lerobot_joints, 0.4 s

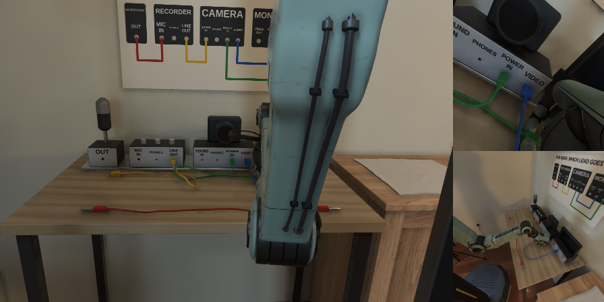R joints 75 17 100 -2 -75 3, 258 -591 799, 3 -7 -100, 21 -97 8, 1, tips 22 40 128, 25 68 130, 8 52 82, -13 49 73. Torso joints 565. Base. Camera 60 289 1163, 32 -90 -30, -94 -34 3
{"j1.pos": 74.5, "j2.pos": 16.7, "j3.pos": 99.7, "j4.pos": -1.7, "j5.pos": -74.9, "j6.pos": 3.1, "grip.pos": 1, "thumb_x.pos": 22.1, "thumb_y.pos": 40.4, "thumb_z.pos": 127.7, "index_x.pos": 25.4, "index_y.pos": 68.5, "index_z.pos": 130.2, "middle_x.pos": 8.1, "middle_y.pos": 52.2, "middle_z.pos": 81.9, "ring_x.pos": -13.4, "ring_y.pos": 48.5, "ring_z.pos": 73.2, "t1.pos": 564.8, "forward.pos": 0.0, "left.pos": 0.0, "turn_left.pos": 0.0}

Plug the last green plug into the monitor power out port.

{"j1.pos": 78.4, "j2.pos": 16.3, "j3.pos": 100.6, "j4.pos": 3.6, "j5.pos": -75.6, "j6.pos": -4.1, "grip.pos": 0, "thumb_x.pos": 23.3, "thumb_y.pos": 50.3, "thumb_z.pos": 123.6, "index_x.pos": 26.2, "index_y.pos": 60.2, "index_z.pos": 125.6, "middle_x.pos": 8.2, "middle_y.pos": 53.3, "middle_z.pos": 76.3, "ring_x.pos": -13.4, "ring_y.pos": 50.4, "ring_z.pos": 68.4, "t1.pos": 564.8, "forward.pos": 0.0, "left.pos": 0.0, "turn_left.pos": 0.0}
